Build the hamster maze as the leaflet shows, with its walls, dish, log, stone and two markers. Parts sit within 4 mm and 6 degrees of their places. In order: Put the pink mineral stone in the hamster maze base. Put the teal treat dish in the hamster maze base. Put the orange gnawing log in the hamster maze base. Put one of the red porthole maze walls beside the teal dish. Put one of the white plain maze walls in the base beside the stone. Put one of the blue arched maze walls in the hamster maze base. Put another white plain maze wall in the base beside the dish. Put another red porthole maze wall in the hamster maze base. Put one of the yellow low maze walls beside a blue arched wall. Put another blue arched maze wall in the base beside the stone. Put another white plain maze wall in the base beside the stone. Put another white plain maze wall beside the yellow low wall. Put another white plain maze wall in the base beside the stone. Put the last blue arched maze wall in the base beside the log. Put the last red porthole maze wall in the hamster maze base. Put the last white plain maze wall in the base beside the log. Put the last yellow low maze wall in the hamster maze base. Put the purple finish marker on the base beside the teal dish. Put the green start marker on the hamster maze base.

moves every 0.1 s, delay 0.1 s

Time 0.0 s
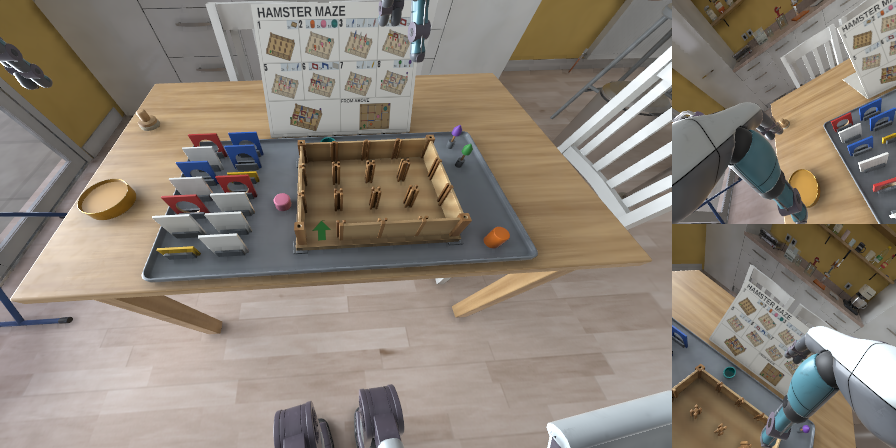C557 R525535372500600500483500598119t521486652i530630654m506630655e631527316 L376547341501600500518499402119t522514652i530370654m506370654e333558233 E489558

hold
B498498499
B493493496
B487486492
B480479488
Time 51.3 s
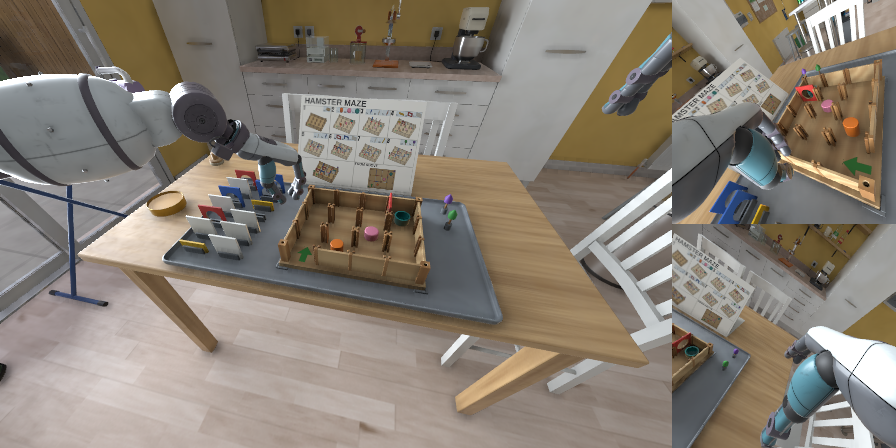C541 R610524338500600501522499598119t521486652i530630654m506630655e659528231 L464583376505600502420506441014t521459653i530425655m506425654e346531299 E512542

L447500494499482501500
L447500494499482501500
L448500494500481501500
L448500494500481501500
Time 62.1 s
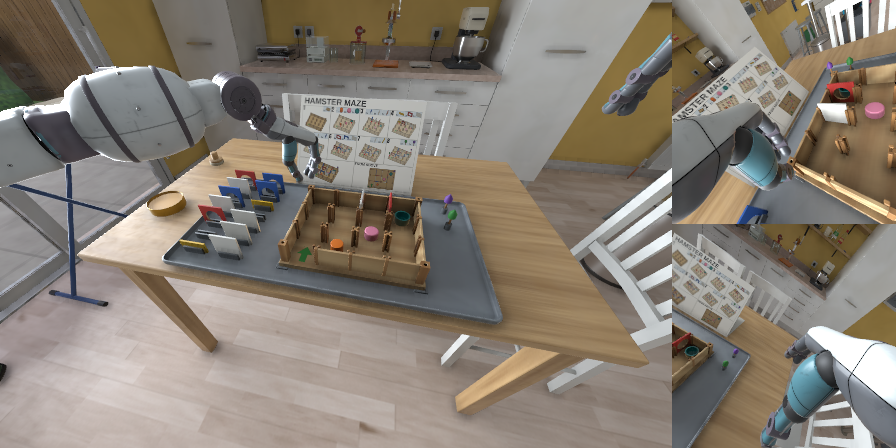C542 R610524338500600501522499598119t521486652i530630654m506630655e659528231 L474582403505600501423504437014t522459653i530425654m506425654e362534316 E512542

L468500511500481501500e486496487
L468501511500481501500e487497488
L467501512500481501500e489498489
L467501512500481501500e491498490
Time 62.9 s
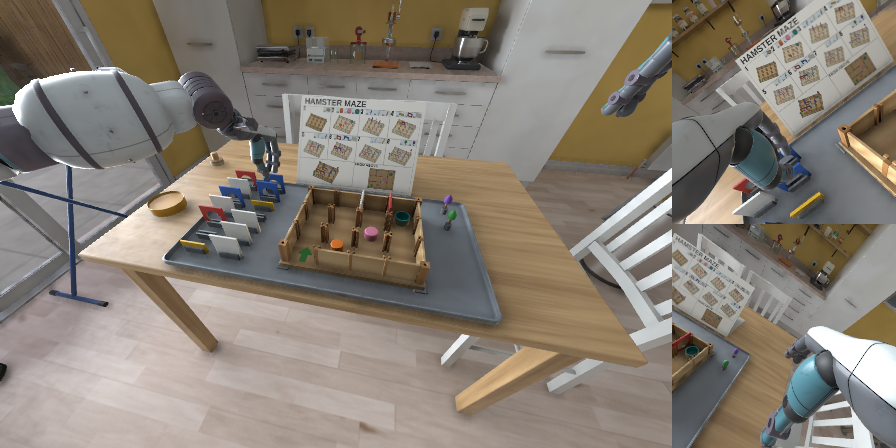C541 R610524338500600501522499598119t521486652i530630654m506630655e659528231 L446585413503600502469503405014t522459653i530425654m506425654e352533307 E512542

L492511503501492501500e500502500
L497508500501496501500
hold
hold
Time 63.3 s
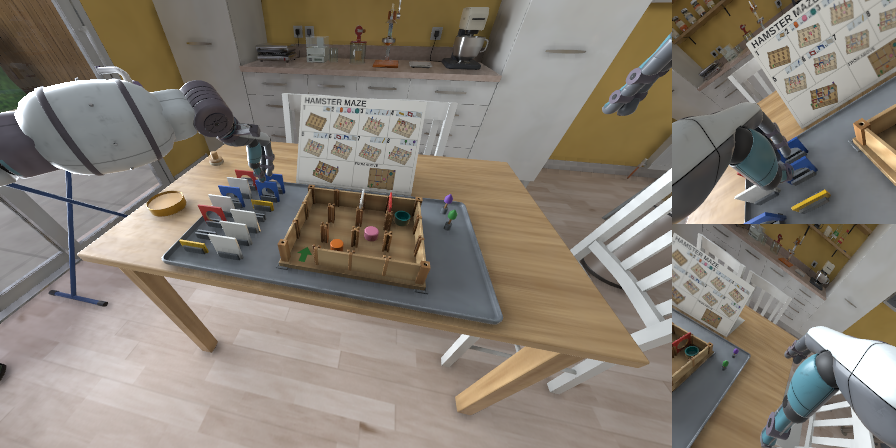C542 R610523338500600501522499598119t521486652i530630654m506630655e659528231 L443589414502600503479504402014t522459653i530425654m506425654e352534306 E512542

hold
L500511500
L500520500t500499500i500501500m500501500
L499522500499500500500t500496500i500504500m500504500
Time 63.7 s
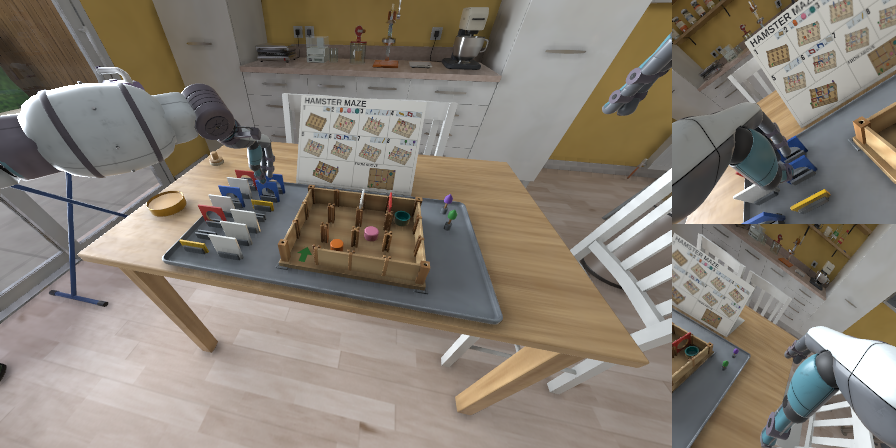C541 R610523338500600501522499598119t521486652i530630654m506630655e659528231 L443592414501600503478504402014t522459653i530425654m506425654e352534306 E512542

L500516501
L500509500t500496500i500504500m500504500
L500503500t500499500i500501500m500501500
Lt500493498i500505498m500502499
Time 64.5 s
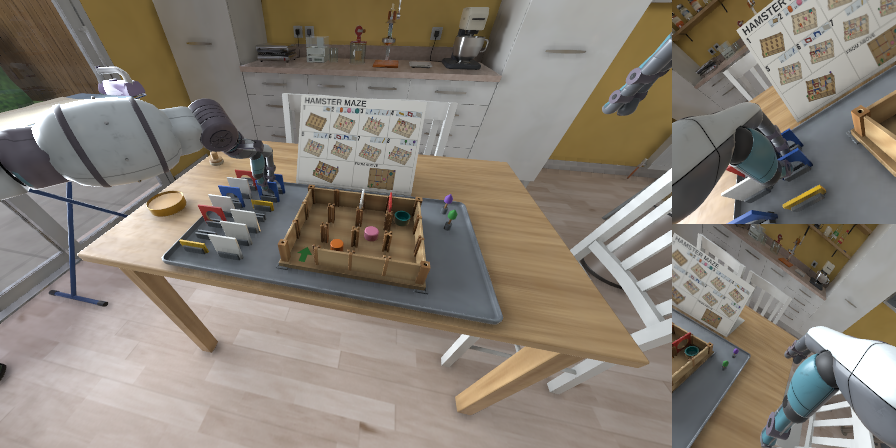C542 R610523338500600501522499598119t521486652i530630654m506630655e659528231 L443597414501600503478503402003t521454654i530431655m506431655e352537307 E512542

Lt501486495i500506496m500502498
Lt502484494i500509496m500504498
Lt501486495
Li500510497m501506498
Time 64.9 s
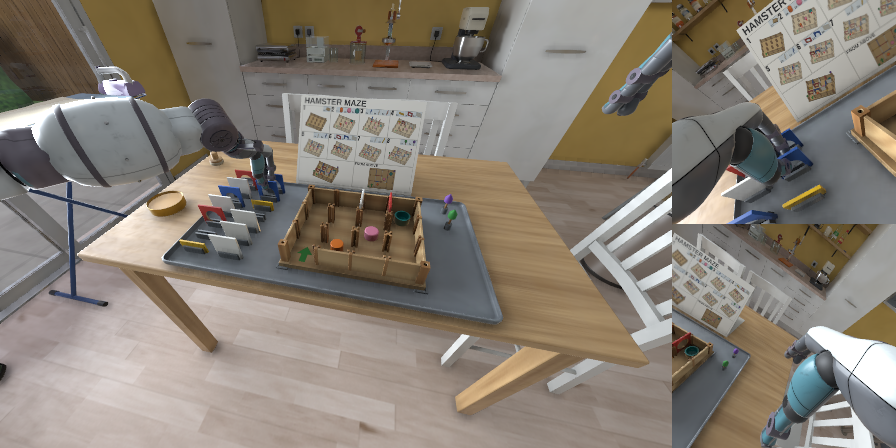C542 R610523338500600501522499598119t521486652i530630654m506630655e659528231 L443597414501600503478503402000t522451652i530431654m505430654e352537307 E512542

hold
hold
L500492500
L500483500
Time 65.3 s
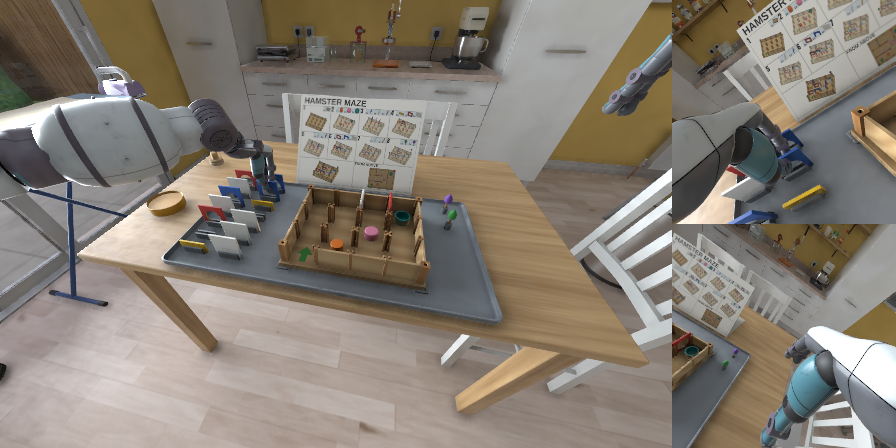C542 R610523338500600501522499598119t521486652i530630654m506630655e659528231 L443597414501600503478503402000t522452652i530432654m506431654e352537307 E512542

L500472500500502500500e499489499
L501466499500504500500e499486499
L502465499500510500500
L505471498500515500500
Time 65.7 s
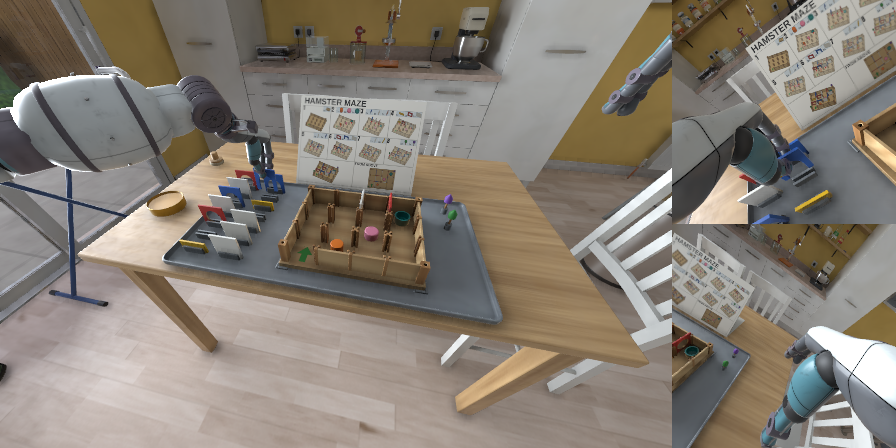C542 R610524338500600501522499598119t521486652i530630654m506630655e659528231 L443585414501600503474503404000t522452652i530432654m506431654e352533306 E512542

L509476496500518500500
L514478494500518499500
L519482493500518499500
L522485492500518499500
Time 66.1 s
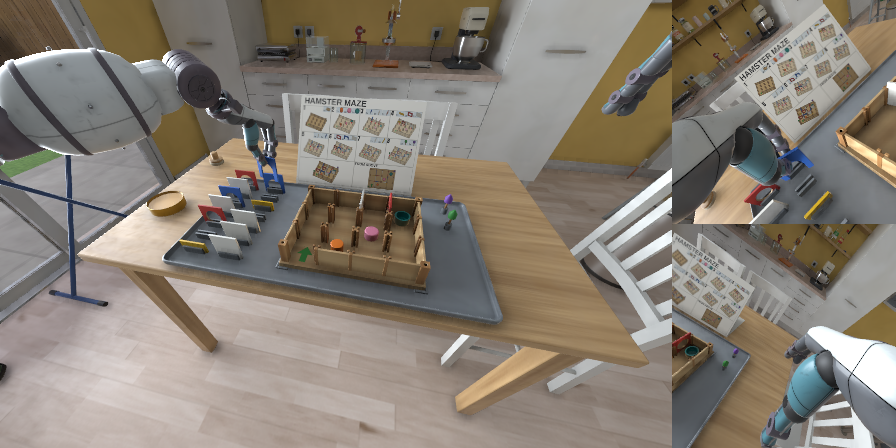C542 R610524338500600501522500598119t521486652i530630654m506630655e659528231 L448574412503600503450504414000t522452652i530432654m506431654e352531306 E512542

L524490491500519499500e507496507
L525494491500519499500
L525497490500518500500
L525500490500518500500
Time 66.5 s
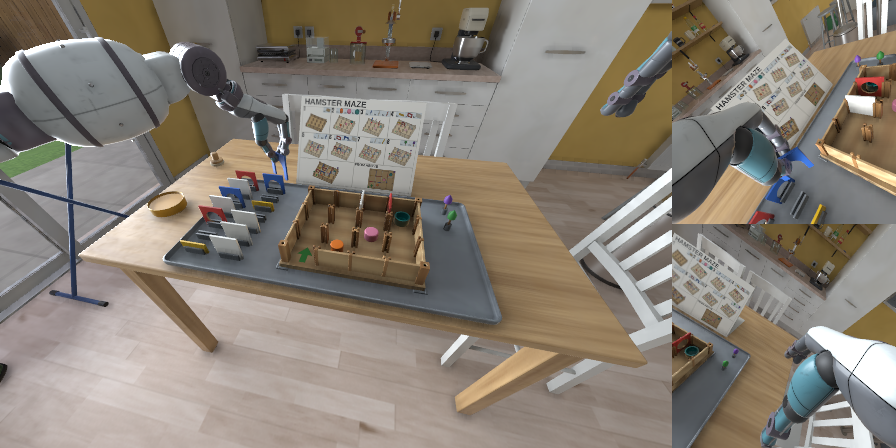C541 R610524338500600501522499598119t521486652i530630654m506630655e659528231 L458571408504600503428504431000t522452652i530432654m506431654e355531309 E512542

L526500490500518499500
L526500490499518499500
L526500490499518500500e515502514
L526500490500518500500e516502514
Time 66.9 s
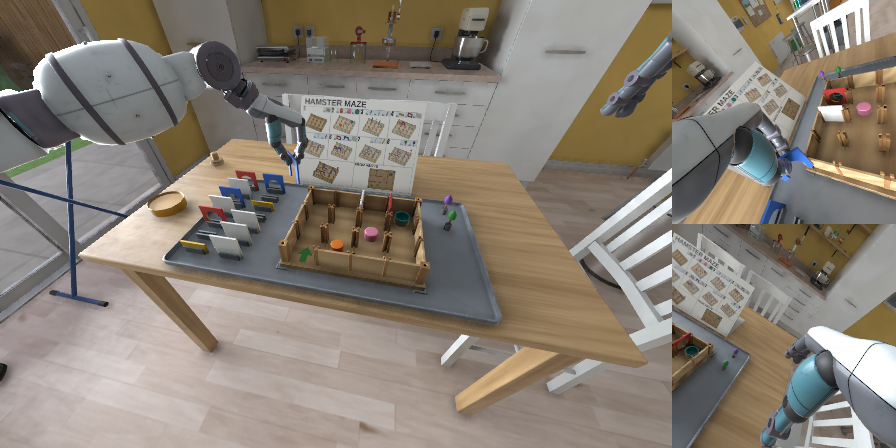C542 R610524338500600501522499598119t521486652i530630654m506630655e659528231 L469571403505600501412505453000t522452652i530432654m506431654e360533314 E512542

L526500490500518499500e516504514
L525499490500518499500e517503514
L525501490499518500500
L526500491499519500500
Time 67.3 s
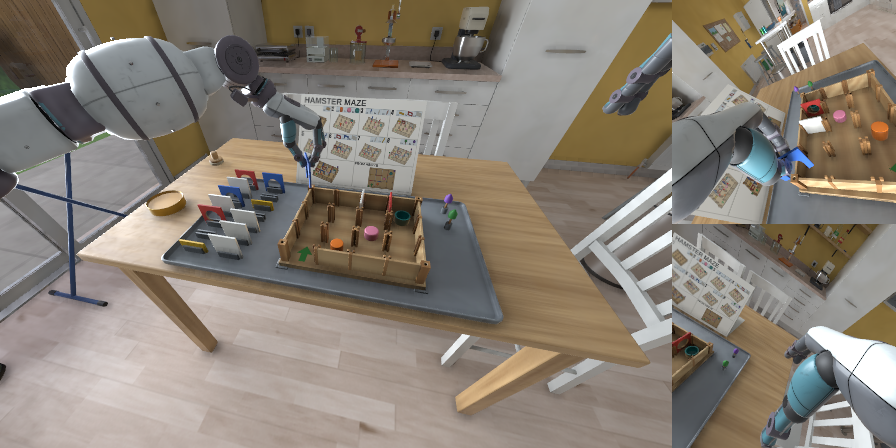C542 R610523338500600501522499598119t521486652i530630654m506630655e659528231 L480570398505600501403505478000t522452652i530432654m506431654e367533320 E512542

L526503490500519500500t502486495
L526502490500518500500
L524502491500516500500e524502515
L521504492499515500500e521502512
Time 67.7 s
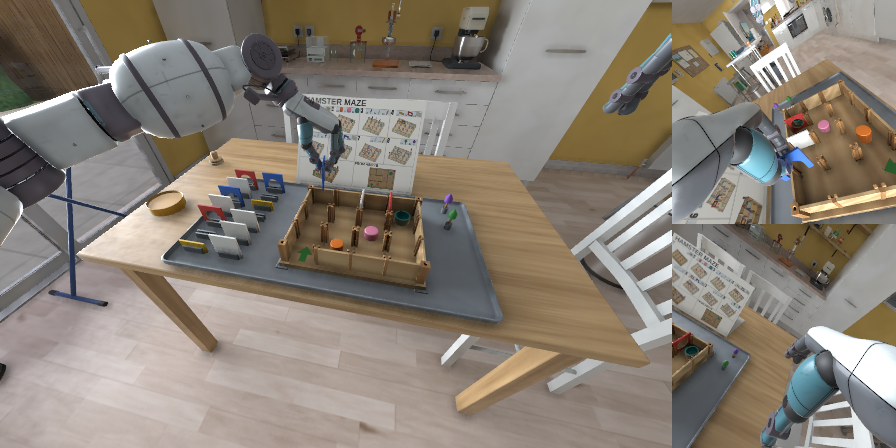C542 R610523338500600501522500598119t521486652i530630654m506630655e659528231 L491570394505600499400505506000t522452652i530432654m506431654e377535327 E512542

L515505495499511500500e515503508
L509507497500508500500e511504506
hold
L501501499
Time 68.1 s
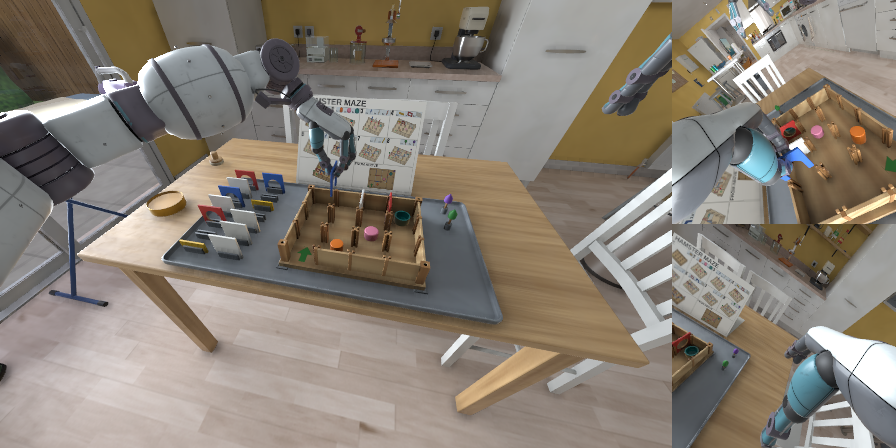C542 R610524338500600501522500598119t521486652i530630654m506630655e659528231 L497573392505600498402506521000t522452652i530432654m506431654e384537331 E512542

hold
hold
L499507500500500499500
L499514500501500498500
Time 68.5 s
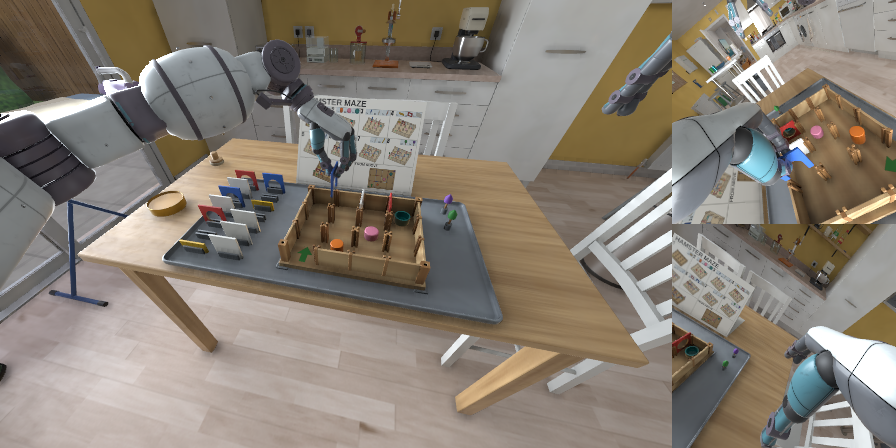C542 R610524338500600501522499598119t521486652i530630654m506630655e659528231 L497573392505600498402506521000t522452652i530432654m506431654e384537331 E512542

L499515501501500498500
L500512501
L500510500
L500509499
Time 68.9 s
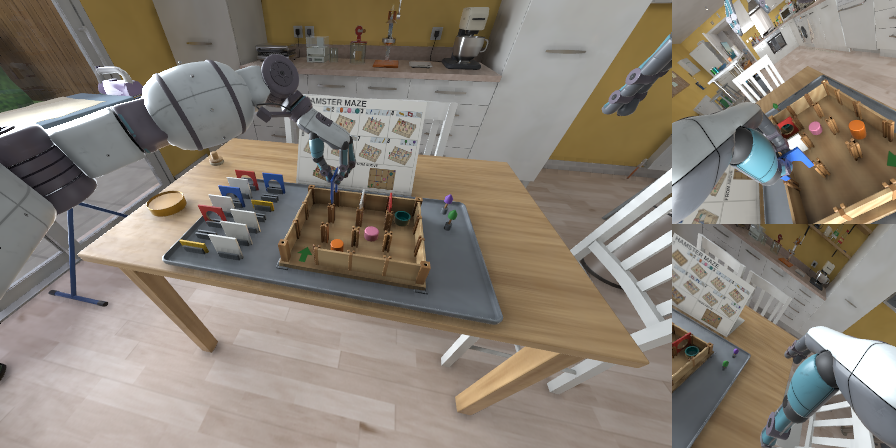C542 R610524338500600501522499598119t521486652i530630654m506630655e659528231 L497579392508600499403508521000t522452652i530432654m506431654e383540330 E512542

L500505500
L500502500
hold
hold
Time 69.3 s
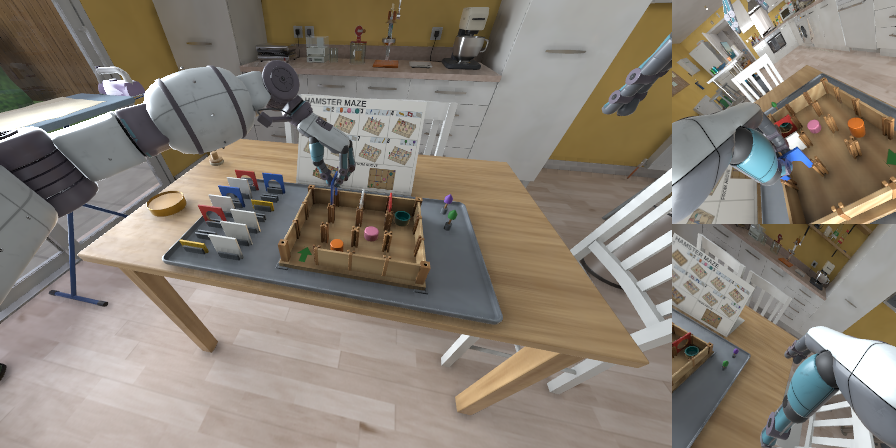C542 R610524338500600501522499598119t521486652i530630654m506630655e659528231 L497581392508600499403508521000t522452652i530432654m506431654e383542330 E512542

L500506500
L500514500e499503499
L500520500e499505499
L500520500
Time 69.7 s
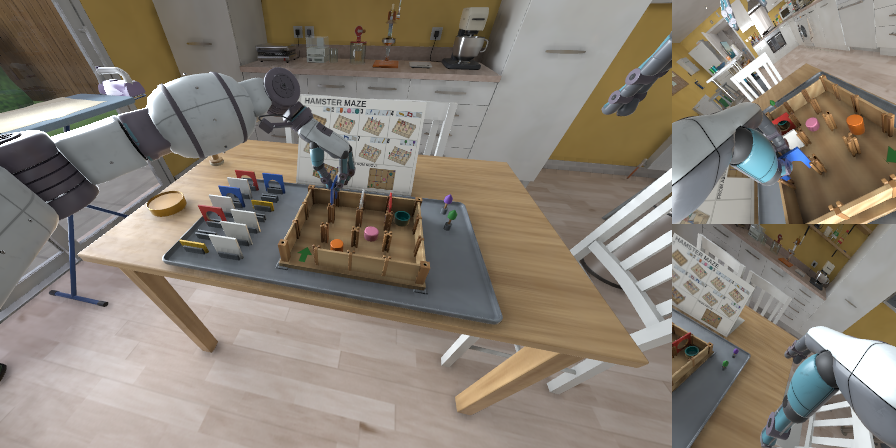C542 R610524338500600501522499598119t521486652i530630654m506630655e659528231 L497585392508600499403508521000t522452652i530432654m506431654e383543330 E512542

L500519500
L500515500t502490497i499508497m500504498
L500510500t501497499i500503499m500501499
L500506500t500501500i500499500m500499500
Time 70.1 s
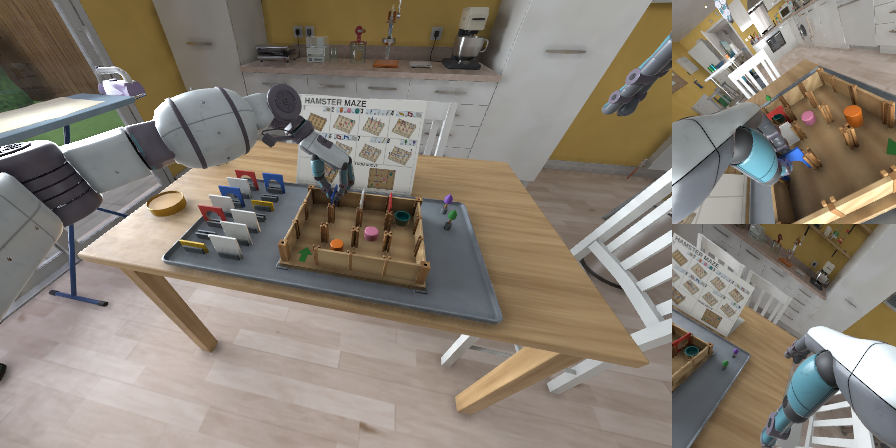C542 R610524338500600501522499598119t521486652i530630654m506630655e659528231 L497592392508600499403508521000t522452652i530432654m506431654e382546329 E512542

hold
Li500499500m500499500
Lt500501500i500499500m500499500
Lt500503500i500497500m500497500
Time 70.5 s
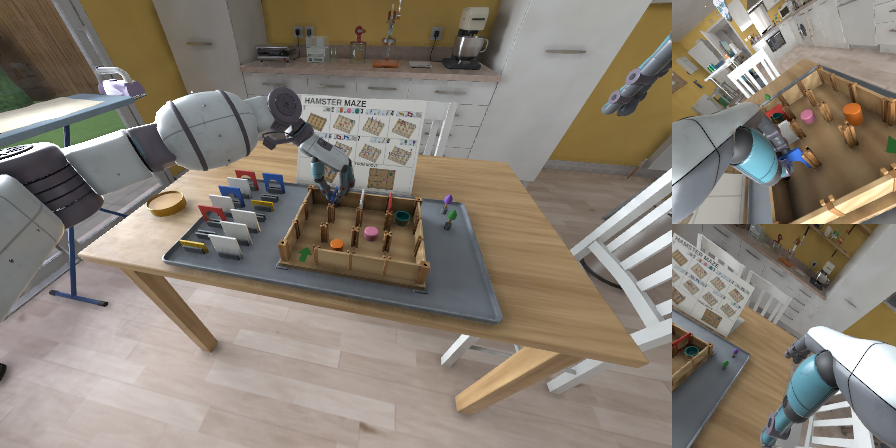C542 R610524338500600501522499598119t521486652i530630654m506630655e659528231 L497593392508600499403508521004t522454653i530430654m506430654e382547329 E512542

Lt500503500i500496500m500497500
Lm500497500
Lt500502500m500498500
L500499500i500499500m500498500
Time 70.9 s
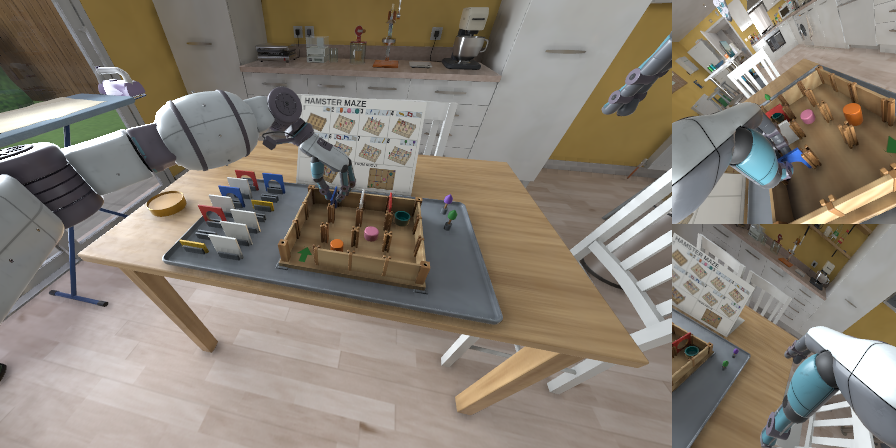C542 R610524338500600501522499598119t521486652i530630654m506630655e659528231 L497593392508600499403508521010t522457653i530426654m506426654e382547329 E512542

L500492500t499502500
L499484500500499500500i499499500
L495480498500494500500e490487496
L489480497500488500500
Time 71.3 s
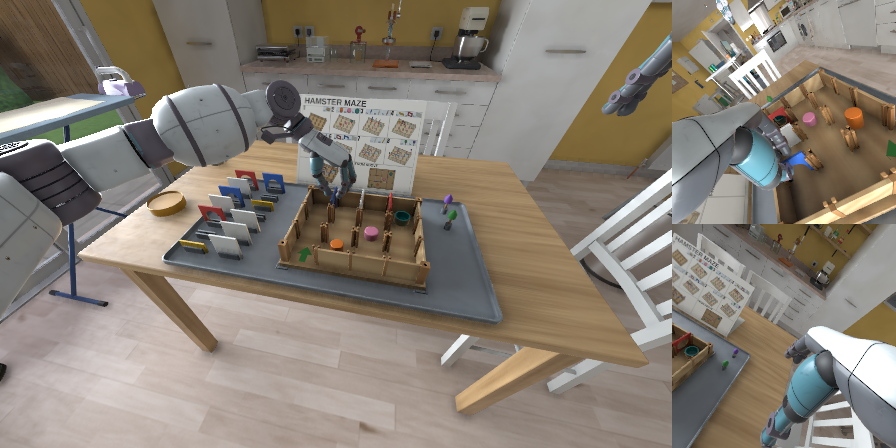C542 R610524338500600501522500598119t521486652i530630654m506630655e659528231 L496589392508600499402508520013t521459653i530425654m506425654e382546329 E512542

L480484495500484500500
L475490493499482500500
L472495493499481500500
L472497493500481500500
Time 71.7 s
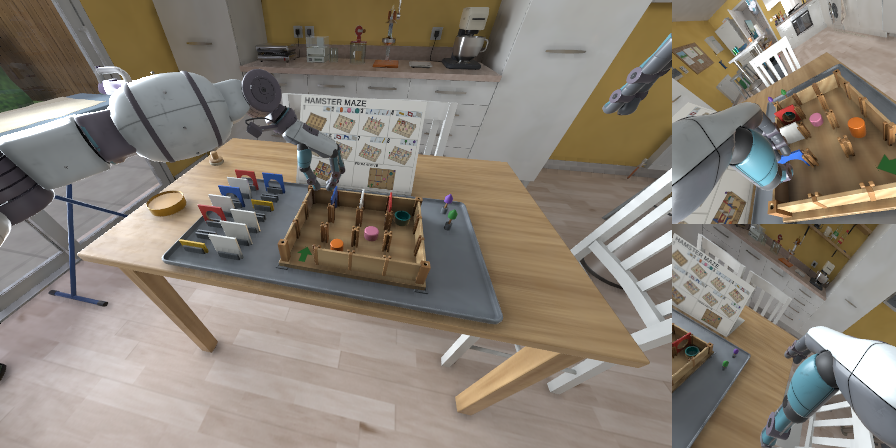C541 R610523338500600501522499598119t521486652i530630654m506630655e659528231 L488583389507600500400507495014t521459653i529425654m506425654e372540323 E512542

L472498493500481500500e470490475
L473499492499481500500
L473499493499481500500
L472501493499481500500
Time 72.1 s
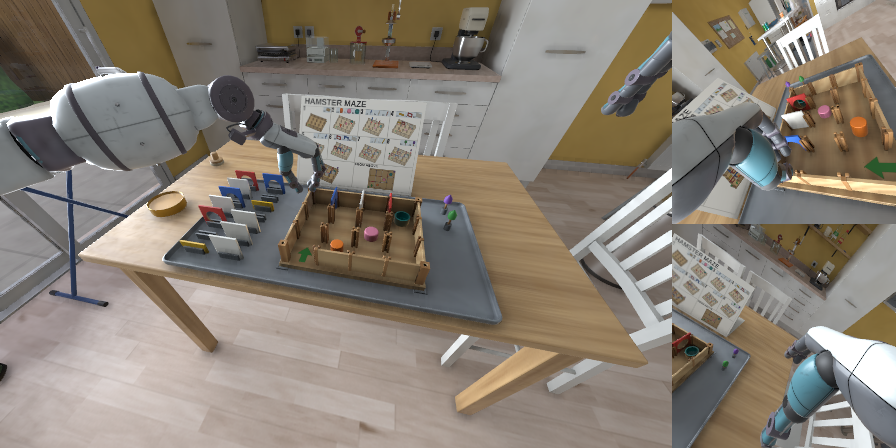C541 R610524338500600501522499598119t521486652i530630654m506630655e659528231 L476583387506600501406506467014t521459653i529425654m506425654e358537313 E512542

L472500493500481500500
L472500493500482501500
L472499493500482501500
L473499493500481500500
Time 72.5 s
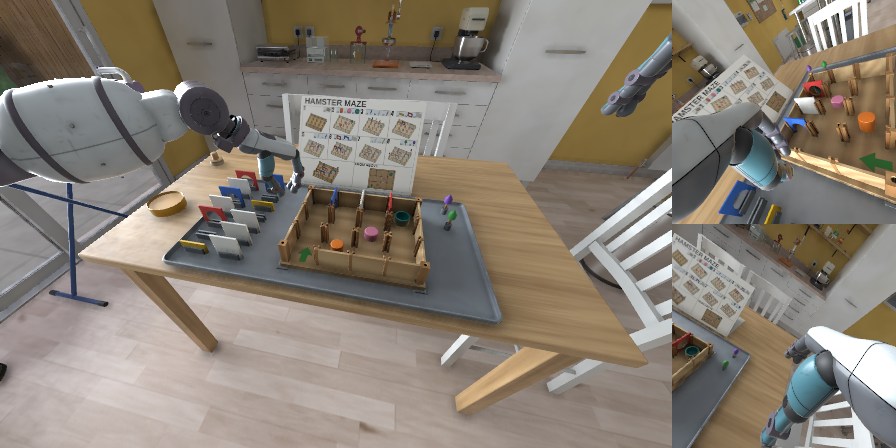C542 R610524338500600501522499598119t521486652i530630654m506630655e659528231 L463583384505600503419506442014t521459653i529425654m506425654e348536302 E512542

L473500493499481500500
L472501493499481501500e485495479
L472501493499481501500e487495480
L473501493500481501500
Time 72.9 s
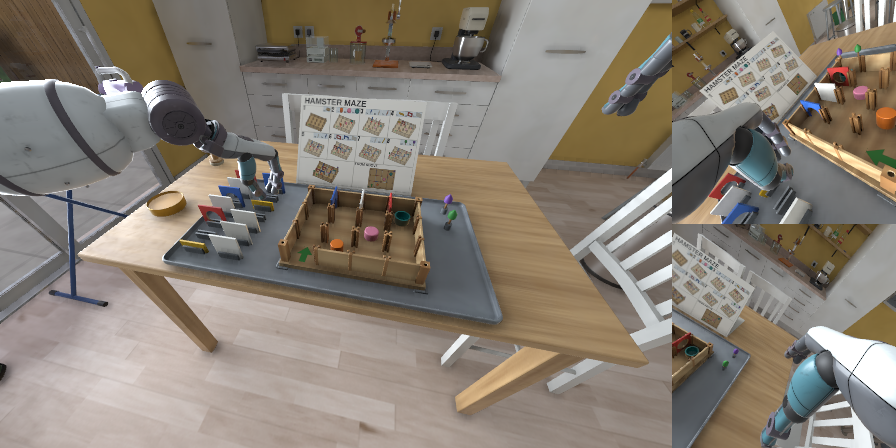C542 R610524338500600501522499598119t521486652i530630654m506630655e659528231 L451583381504600503439505421014t521459653i529425654m506425654e341534292 E512542

L473503493500481501500
L473505493499482501500
L476508494499483501500
L480511495499484501500
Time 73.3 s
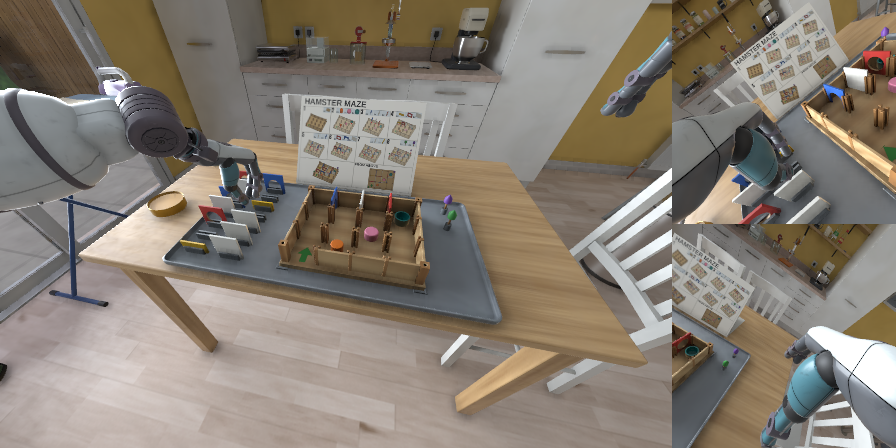C541 R610524338500600501522499598119t521486652i530630654m506630655e659528231 L440585379503600503463504407014t521459653i529425654m506425654e335535284 E512542

L487511497500488501500
L494509499500492501500
L498506499500496501500
hold
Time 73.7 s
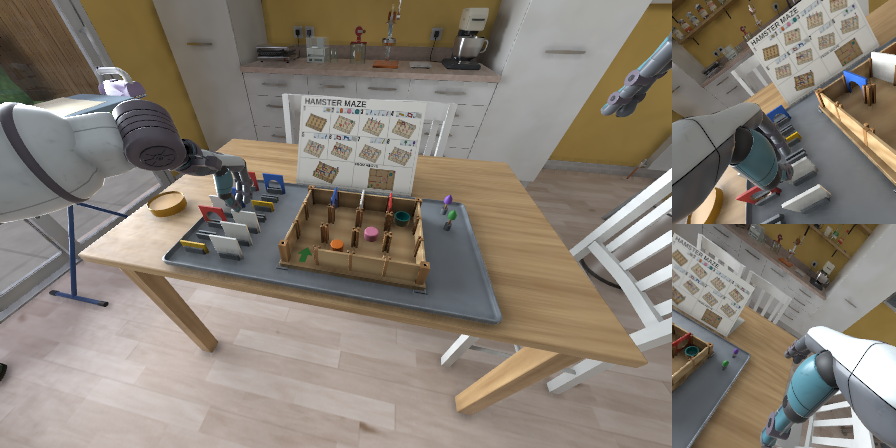C541 R610524338500600501522499598119t521486652i530630654m506630655e659528231 L435589378502600503478503402014t521459653i529425654m506425654e334536281 E512542

hold
hold
L500510500
L500520501i500501500m500501500
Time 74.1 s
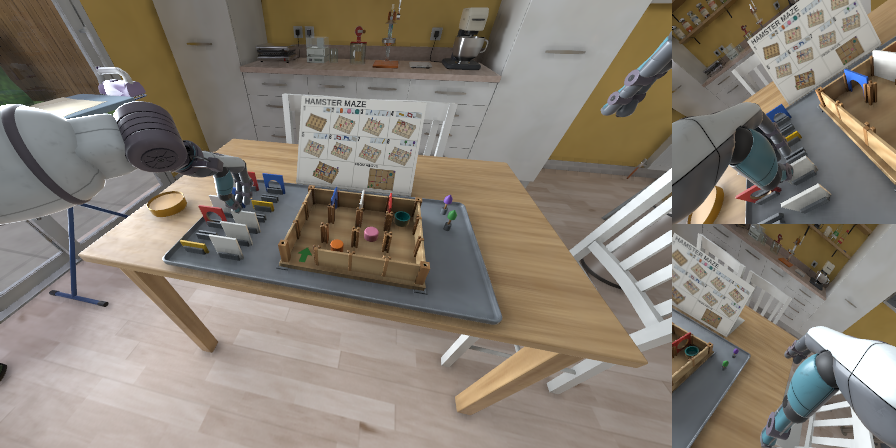C542 R610524338500600501522499598119t521486652i530630654m506630655e659528231 L435589377501600504479504402014t521459653i529425654m506425654e334536281 E512542

L500522501t500497500i500504500m500504500
L500517500
L500509499i500504500m500504500
Lt500501500i501500500m499500500
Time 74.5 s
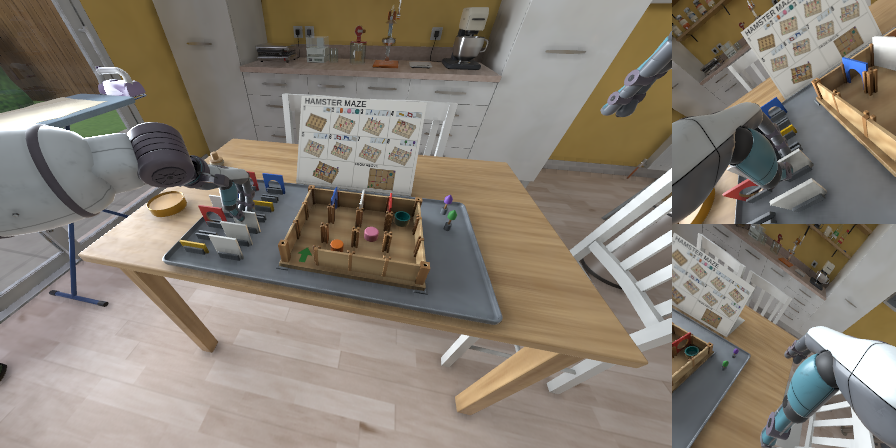C542 R610524338500600501522500598119t521486652i530630654m506630655e659528231 L435598377501600503479503402008t521457653i529428654m506428654e334538281 E512542

Lt500497499i500503499m500501499
Lt500501500i500501500m500501500
Lt500497501i500504501m500504501
Li500503501
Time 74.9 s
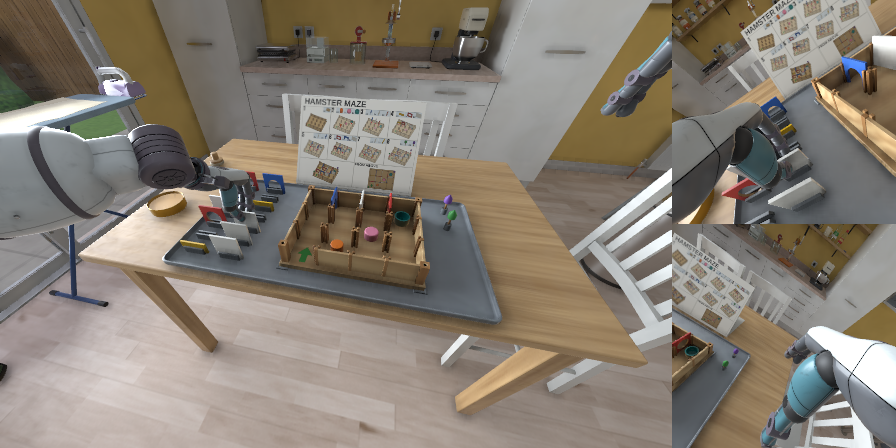C542 R610524338500600501522499598119t521486652i530630654m506630655e659528231 L435598377501600503479504402005t521456652i530430654m506430654e334538281 E512542

Lt500497501i500505500m500505500
Lt500497499m500501499
Lt501491497i500507497m500503498
Lt502484494i500510495m500504497
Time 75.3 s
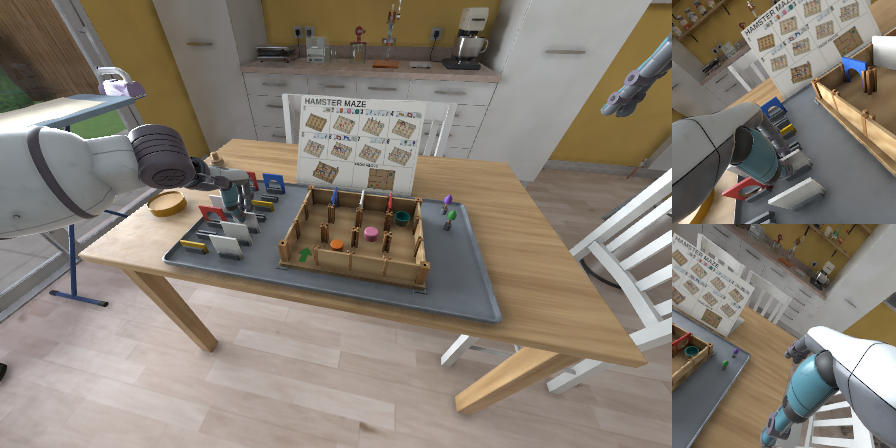C542 R610524338500600501522499598119t521486652i530630654m506630655e659528231 L435598377501600503479504402002t521455654i530433655m506432655e334538281 E512542

Lt502482493i499511495m500505497
Lt502482494i499512496m501506498
Li499512496
hold
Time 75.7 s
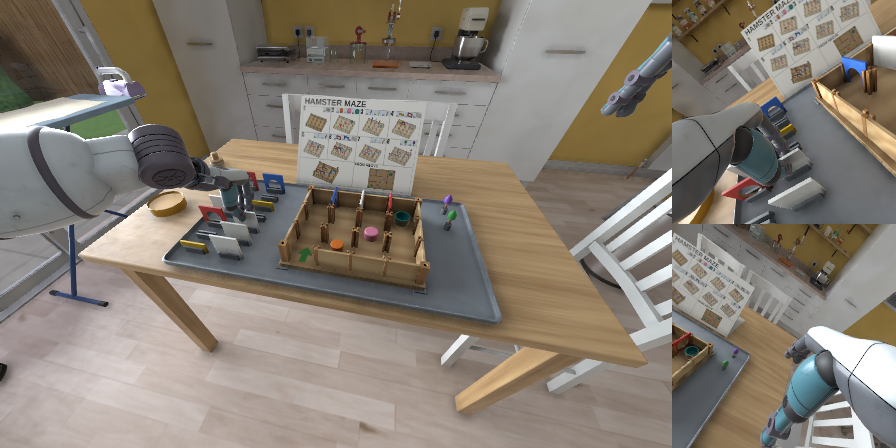C542 R610524338500600501522499598119t521486652i530630654m506630655e659528231 L435598377501600503479504402000t521453653i530433655m506433654e334538281 E512542

hold
L500492500
L500482500
L501469500e500490501
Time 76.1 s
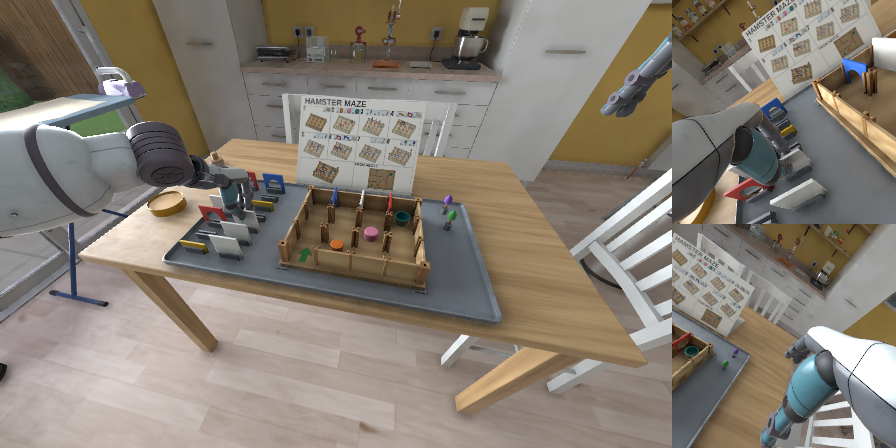C542 R610524338500600501522500598119t521486652i530630654m506630655e659528231 L435595377501600503479504402000t521454653i530434655m506433655e334538281 E512542

L502460500
L509456500
L518461499
L531470499
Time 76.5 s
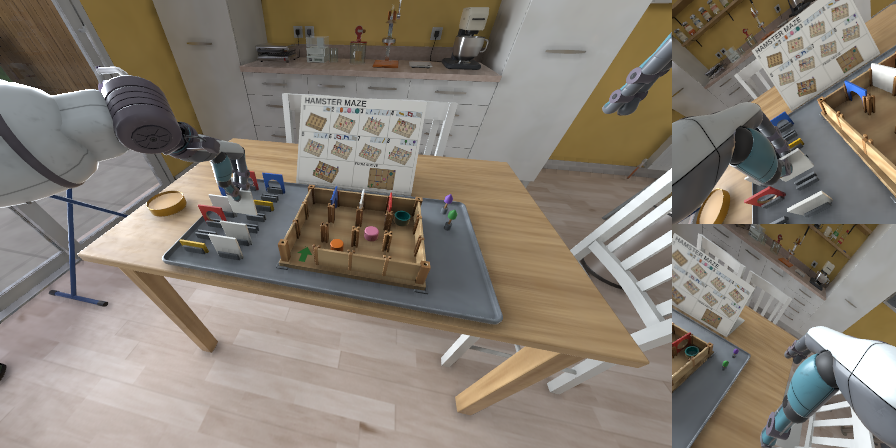C541 R610523338500600501522499598119t521486652i530630654m506630655e659528231 L437578377501600504479504402000t521454653i530434655m506433655e335533282 E512542

L542478499
L549488498e525493538
L553495498e529493540
L554499498e533494541
